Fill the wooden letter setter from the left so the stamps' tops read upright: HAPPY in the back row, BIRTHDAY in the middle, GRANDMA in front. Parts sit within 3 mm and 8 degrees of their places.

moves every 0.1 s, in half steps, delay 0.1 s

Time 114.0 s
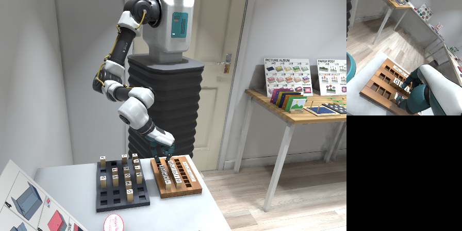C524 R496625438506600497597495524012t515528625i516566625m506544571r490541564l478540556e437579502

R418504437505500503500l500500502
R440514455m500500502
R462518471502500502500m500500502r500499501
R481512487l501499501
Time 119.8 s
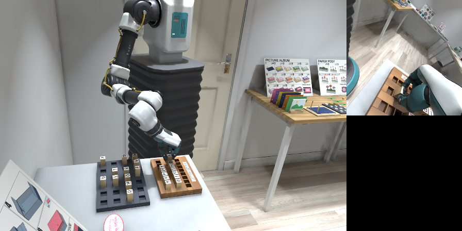C524 R505632450504600501597496525005t515533624i516561625m507545562r490543556l478542551e443584510

R502508502
R502508502
R500510502
Rt501506498i501494498
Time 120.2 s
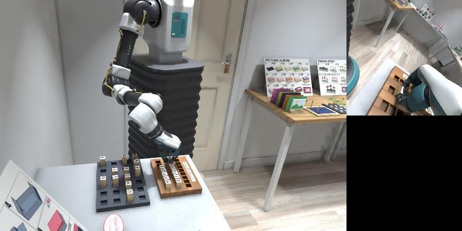C524 R505634450504600501597496525005t515533624i516561625m507545562r490543556l478542551e444584511

R500500500t500499500i500499500
R500494500t500498500i500502500
R500488500t500496500i500504500
R500486502t500493500i500507500m500500502r500499502l500499501
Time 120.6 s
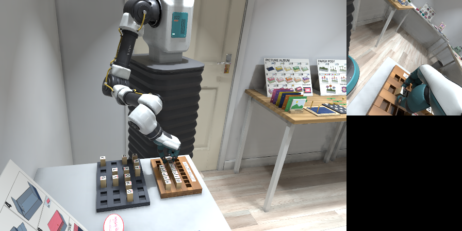C524 R505635450504600501597496525008t515531625i516563625m507545562r490543556l478542551e444584511

Ri499505500m500498507r500498506l501497503
Rt500497500i499502500m500498507r500499504l500499504
Rm500499507r500497504l500499503
Rm500500502r500498504l500499505
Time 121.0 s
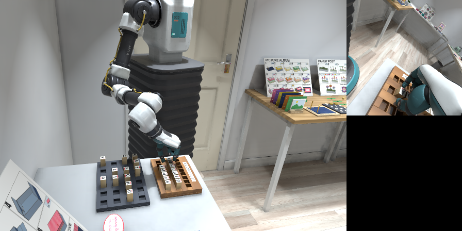C524 R505633450504600501597496525016t515525624i515569625m507543569r490542561l478540554e443584511

Rm500500502r500499504
Rm499500502r500500502l501500504
Rr500500502
R502498500m500500502r500500501
Rm500501502
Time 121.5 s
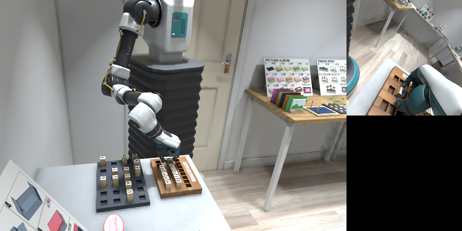C524 R505633450504600501597496525016t515525624i515569625m506543572r490540565l479539559e443584511

hold
hold
R502482502
R498466500t500501500i500499500
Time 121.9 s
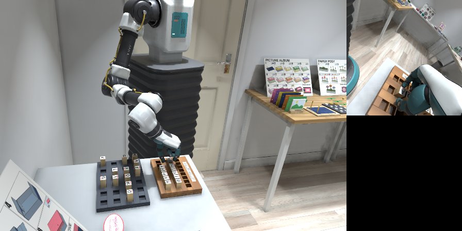C524 R505633450504600501597496525016t515525624i515569625m506544574r490540566l479539560e444584510

R476458491t501505499i501495499m500500499l500500499
R449464480t500503500i500497500m500500501l500499500
R415472464t500504499i500497499m500500499l500500499
R390480453t500499500i500502500m500500501l500500501
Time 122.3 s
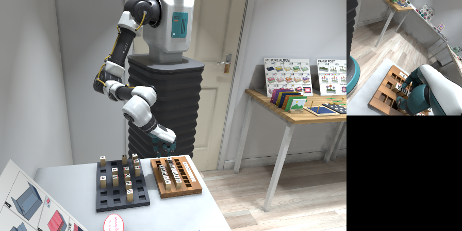C524 R500627448504600501597496525011t515529624i516565625m506544574r490540566l479539559e436580507

R375488446t500503499i500497499m500500499l500500499
R372494444t501507499i501493499m500500497r500500497l500500498
R381502448t501510498i501490498l501500497
R395508454t499496501i499504501m500500502r500500501l500500501
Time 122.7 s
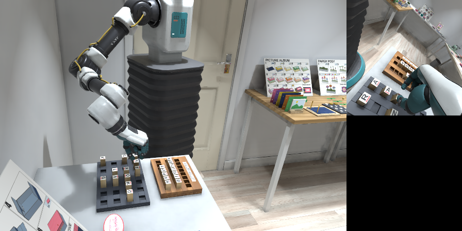C524 R473625436504600501597496525004t516534623i516561624m506544572r490540564l478539558e417564498

R424516468i499506502m500500502r500500502l500500502
R449518480i499506502m500500502
R478512492m500500501
R493504497
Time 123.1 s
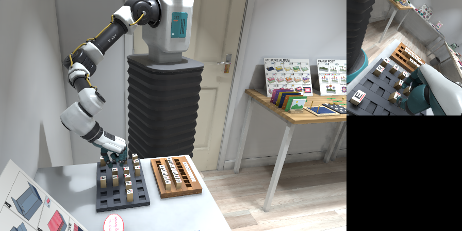C524 R458628429505600501597495524011t515529624i515565626m506543574r490540566l478539559e414558493

hold
hold
hold
R501510504
R501520504
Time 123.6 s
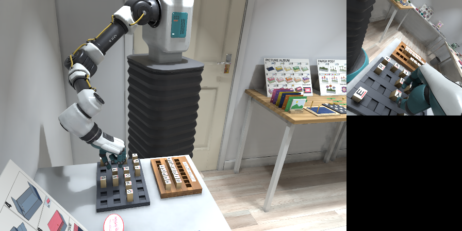C524 R458629429504600501597496525011t515528624i515565626m506543574r490540566l478539559e414559493

R501524504
R502520502t500505500i500494500
R502516502
R502508500t501505500i501493500
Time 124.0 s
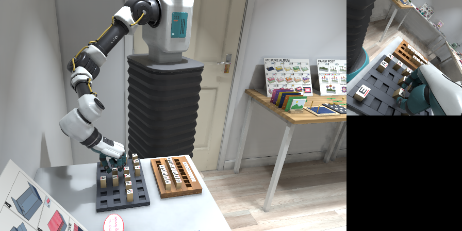C524 R457634429504600501597495524010t515529624i515564626m506543574r490540566l478539559e417562494

Rt501501500i501496499
Rt501506498i501493497m500500499r500501499l501500499
Rt501511497i502489496m500500497r500500497l501500497
Rt501513496i502489496
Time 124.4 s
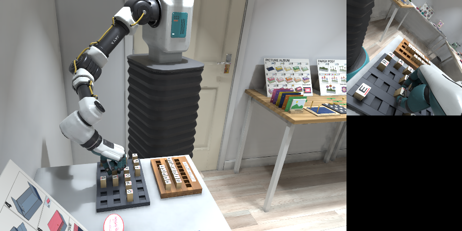C524 R458635429504600501597496525006t515531625i516560626m506544574r490540565l479539559e418563493

Rm500500497r500500497l501500497
R502492502m500500497r500500497
R500482502m500500497r500500497l500500498
R500464502m500500497r500500497l500500498
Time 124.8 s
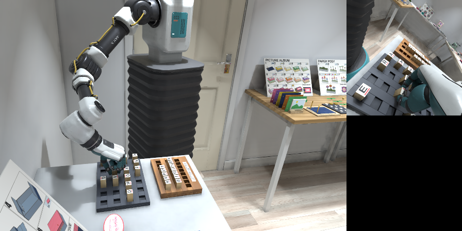C524 R458635429504600501597496525004t515533624i516559625m507544570r490540561l479539556e418562493

R500446502
R511436506m500500497r500501498l500501498
R530442518
R556458534i501490497m500500497r499501498l500501498
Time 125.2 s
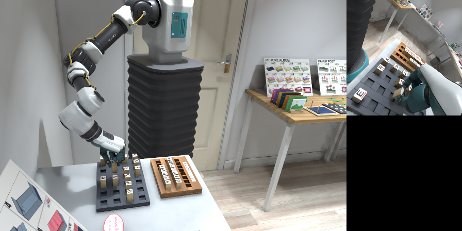C524 R458626429504600501597496525003t515534624i516559625m507544567r491540559l479540553e412556493

R579478545
R595492556
R604498561m500501498r500502499l500501499
R606498562
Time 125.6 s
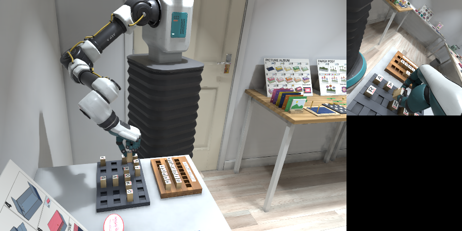C524 R472621438504600501597496525003t515534624i516558625m507544564r490541557l478541551e410558497

R608498562
R602496559
R590496551
R569500539
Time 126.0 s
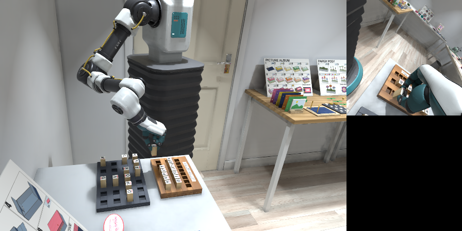C524 R493621451504600501597496524003t515534624i516558625m507545563r490542556l478541551e423574506

R548506527
R527518515
R513530505
R504532499
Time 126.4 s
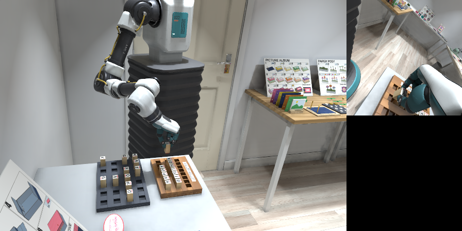C524 R504622457504600501597496524003t515534624i516558625m507545563r490542556l478541551e436582513

R501526496
R503514495
hold
R502498502
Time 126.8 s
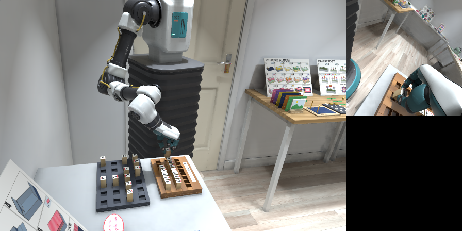C524 R504628456504600501597496525003t515534624i516558625m507545563r490542556l478541551e439584514

hold
hold
hold
R502502500500502500500
R504506499500504500500
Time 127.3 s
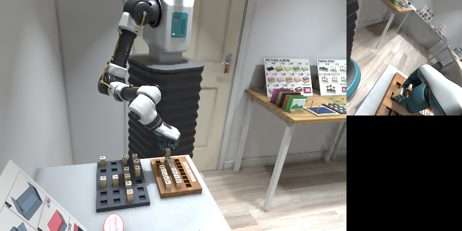C524 R504628456504600501597496525003t515534624i516558625m507545563r490542556l478541551e439584514

R504510501500504500500
R502510502
R500510502
R500508502
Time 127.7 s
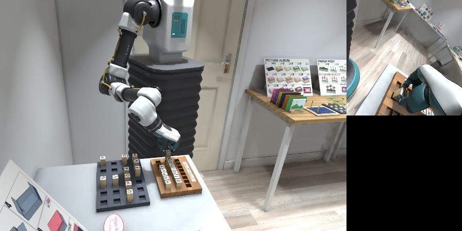C524 R505630456504600501597495522003t515534624i516558625m507545563r490542556l478541551e440584515

R502508502
R502508502
R502508500
R502508502
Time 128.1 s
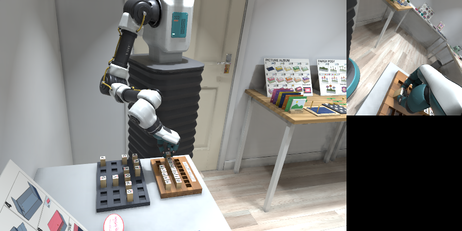C524 R505633456505600501597495522003t515534624i516558625m507545563r490542556l478541551e440585515

R502508502
R500508502t502507498i501493498
Rt500502499i500498499
R500498500t500499500i500501500
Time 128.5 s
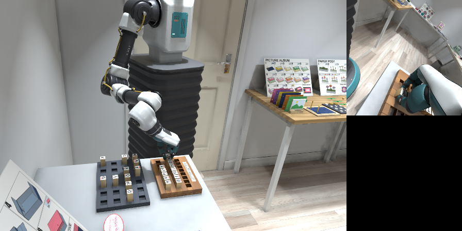C524 R505635456505600501597495522003t515533624i516559625m507545563r490542556l478541551e441585516

R500490500t500497500i500503500
R500486500t500496500i500505500
R502488502t500493500i499508500m500499505r500500503l500499504
R502494502t500495500m500499504r500499504l500499503
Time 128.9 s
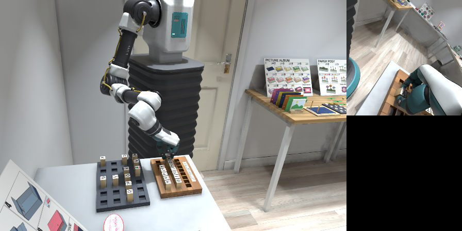C524 R504634456504600501597495522009t515530624i516562625m507545562r490542556l478541551e440585516

Rm500499508r500498507l501498505
Ri500501500m500500505r500499504l500500503
Rt500500501m499501504r500500503l500500503
R502492502m499500502r500500502l500500502
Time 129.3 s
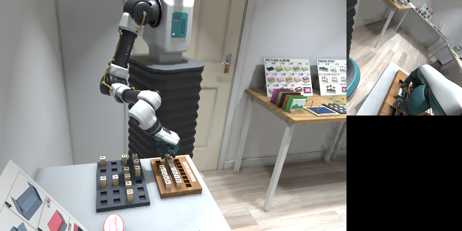C524 R504633456504600501597495522016t515525624i515569625m507543570r490541563l478540556e440585516

R502478502m500500502r500500502
R495466497t500502500i500498500m500500503r500499502l501499502
R474462483t500506499i500494499m500500501r500500501l501500501
R450466465t500502500i500499500m500500501r500500501l501500501
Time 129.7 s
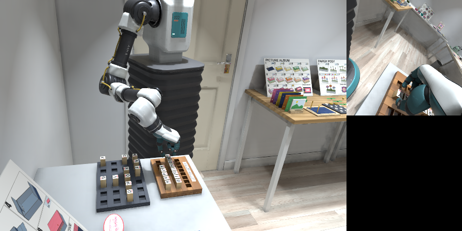C524 R504630456504600501597496522016t515526625i515569625m506544573r490541565l478539558e439584515

R421474444t500505499i500496499
R400482430500498500500t500499500i499500500m500500501l500500501
R386490419
R385494417i500501501
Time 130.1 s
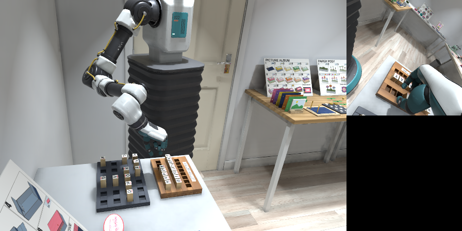C524 R489625445504600501597496523009t515530624i515565625m506543574r490541566l479539559e423573504

R383496415500498500500
R385498417
R395504425
R410510439
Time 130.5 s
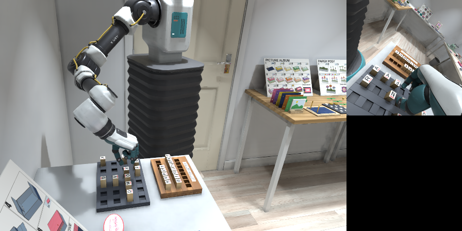C524 R465625428505600501597495524012t515528624i515566626m506543574r490541566l479539560e417561492

R436518458
R462518475500498502500
R486510491
hold
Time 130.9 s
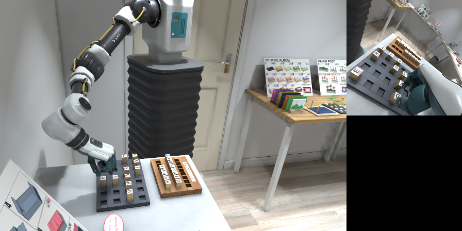C524 R451628417505600501597495524012t515528624i515566626m506543574r490541566l479539560e425559484

hold
hold
hold
hold
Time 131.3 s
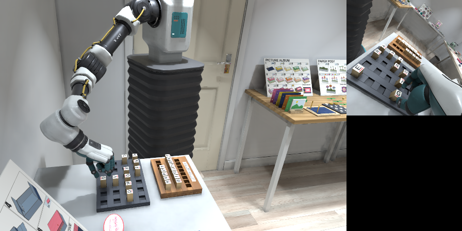C524 R450629417505600501597495525012t515528624i515566626m506543574r490541566l479539560e426559483

hold
R501496504
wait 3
R503508504
R503520504
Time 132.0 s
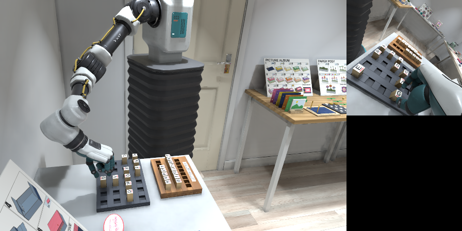C524 R450629417504600501597495525012t515528624i515566626m506543574r490541566l479539560e425559483

R503526504
R501520504t500505500i500493499
R503514504
R501506504i500494500
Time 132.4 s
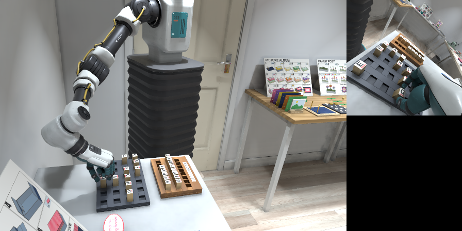C524 R450634417505600501597495525010t515529624i515564626m506543574r490541566l479539560e429560482

Rt500501500i500499500
R501498504t501505498i501495498m500500499r500500499l500500499
Rt501510497i502491496m500500497r500500497l500500497
Rt501511497i502490497l501500497
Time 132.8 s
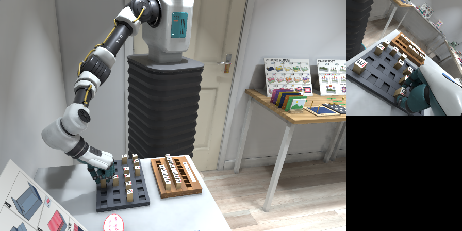C524 R450635417504600501597495525006t515531624i515561625m506543574r490541566l479539560e430561482

Rm500500497r500500497
R502490502m500500497r500500497l501501498
R500482502i501490497m500500497l500500498
R500464502m500500497r500500497l500500498
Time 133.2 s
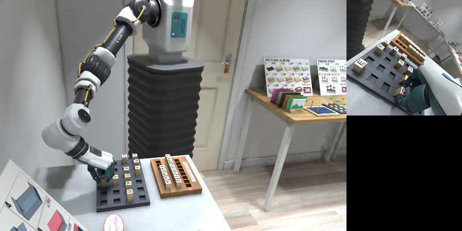C524 R451635417504600501597495525005t515532624i516560625m506544570r490540562l479540556e430561482

R501444504m500500497l500500498
R505434503498508500500m500500497r500501497l500501498
R515440505500522500500
R532456506500538500500m500500497r500501498l500501498
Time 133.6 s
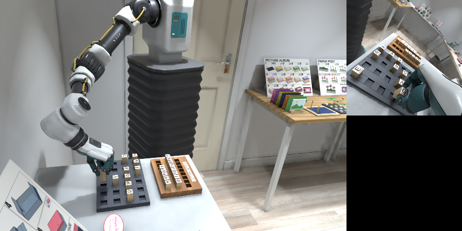C524 R451626417504600501597496523005t515532624i516560625m507544566r490541559l479540553e422558484

R548478505500556500500
R556492505500568500500
R558498507500572498500m500501499r499501499l500501499
R558498507498570498500
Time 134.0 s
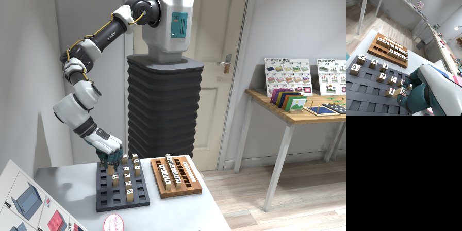C524 R459621418503600500599497488005t515532624i516560625m507544564r490541557l478541552e411554492

R560498504498570498500
R560498504498570498500
R558498503498568500500
R558498503498568500500
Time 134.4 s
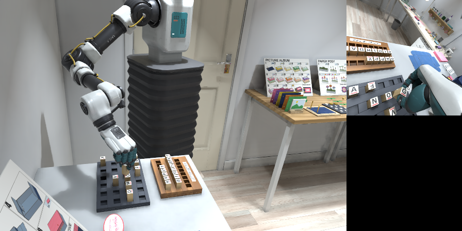C524 R470621419503600498582496443006t515532624i516560625m507545563r490542556l478542551e410561502

R559498500498572500500
R564498501498578500500
R566498501500580502500
R566500503500580502500
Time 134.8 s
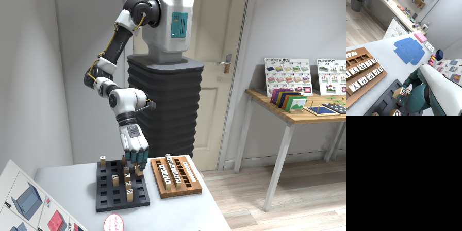C524 R482620419503600496544495411006t515532624i516560625m507545563r490542556l478542551e430579512

R566500503501580504500
R566500505501580504500
R568498505500580502500
R566500505500578502500
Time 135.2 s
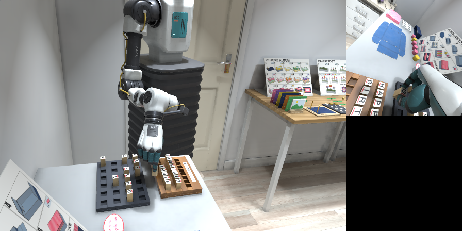C524 R494620420500600496490496401006t515532624i516560625m507545563r490542556l478542551e463589517

R566498505500578502500
R566498505500578502500
R566496505500578502500
R566496503500578502500
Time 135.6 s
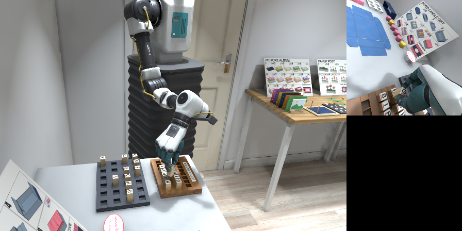C524 R507621420498600496439496421006t515532624i516560625m507545563r490542556l478542551e488584513

R560496502500572500500
R550496504500562500500
R536500505500546500500
R526504505500532500500
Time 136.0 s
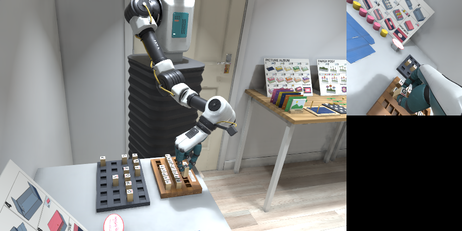C524 R519621421496600498408495461006t515532624i516560625m507545563r490542556l478542551e504572501

R511518504500518500500
R505528503
R500530502
R500522502
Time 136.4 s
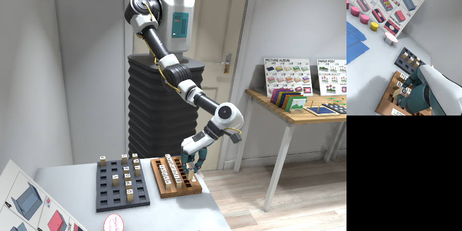C524 R523625421495600499403495476006t515532624i516560625m507545563r490542556l478542551e508565496

R500510502
hold
hold
hold
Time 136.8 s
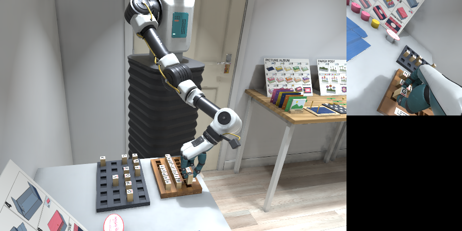C524 R523628421495600499403495475006t515532624i516560625m507545563r490542556l478542551e508565495

R499500504
R499504506500502500500t502510497r500501499
R499508506
R501508504
R500508502
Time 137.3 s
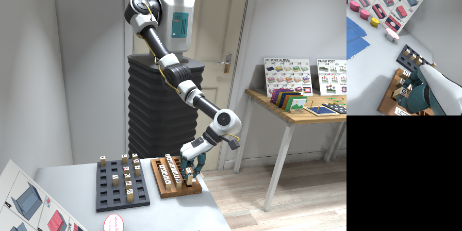C524 R523630421495600499403495476006t516532624i516560625m507545563r490543556l478542551e508565495

R500508502
R500508502
R501506504
R501506504
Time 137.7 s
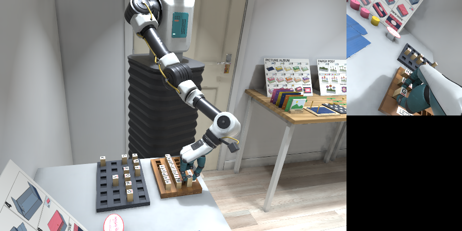C524 R523632421495600499403495476006t516532624i516560625m507545563r490543556l478542551e509564494

R501508504
R500508502
R498506502t501509497i501491497
R500502502t500504499i500496499
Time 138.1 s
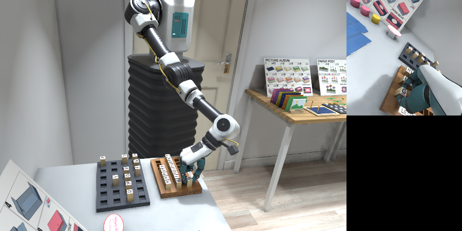C524 R523634421495600499403495476006t516532624i516560625m507545563r490543556l478542551e509563493

R503498504t500499500i500501500
R505492503t500498500i500503500
R503488505t500496500i500504500
R503488504t500494500i500507500m500498503r500498504l500498503
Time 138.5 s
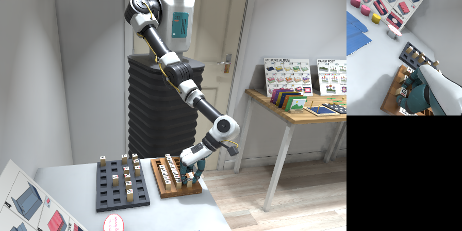C524 R523635421495600499403495476008t516530624i516562625m507545563r490543556l478542551e509562493

Rt500496500i500505500m500497505r500499503l500499503
R500494502m500499506r500498506l501498506
Rm500500506r500500504l501500503
Rm500501506r500500503l500500503
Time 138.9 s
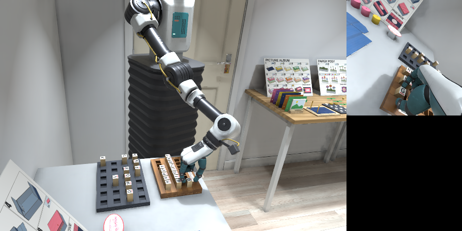C524 R523633422495600499403495476015t516526624i516568625m507542568r490541560l478540554e509563493

Rm500500502r500500502l500500502
Ri499500500m499500502r500500502
R501488504m499501502r500500502
R501472504r500500502l500500501
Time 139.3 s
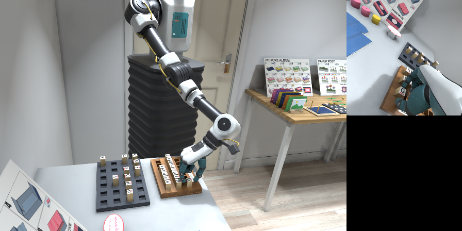C524 R523633422495600499403495476015t515525624i515568625m506543573r490541564l478540558e509563493

R493464504500494500500t499501500i500498500m500501501r500499502l501499501
R473466506500482500500t500506499i501494499m500500499r500499500l501499500
R453470509500472500500t500501500i500498500m501500500r500500501l501499501
R436476515500462500500t500505499i500495499m500500499r500500499l500500499
